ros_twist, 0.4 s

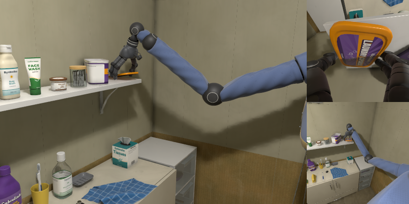R 1082 -12 548, 41 -6 -91, 17 99 1, 106, tips 0 -67 177, 15 61 178, -15 63 178. Camera 170 1171 717, 50 -84 -22, -86 -52 2

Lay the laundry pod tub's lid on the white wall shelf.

twist: {linear: {x: 0.000, y: 0.000, z: 0.000}, angular: {x: 0.00, y: 0.00, z: 0.00}}
gripper: {position: 0.114}
thumb: {thumb_x: 0.000, thumb_y: -0.023, thumb_z: -0.003}
index: {index_x: 0.000, index_y: 0.019, index_z: -0.002}
middle: {middle_x: 0.000, middle_y: 0.025, middle_z: -0.002}
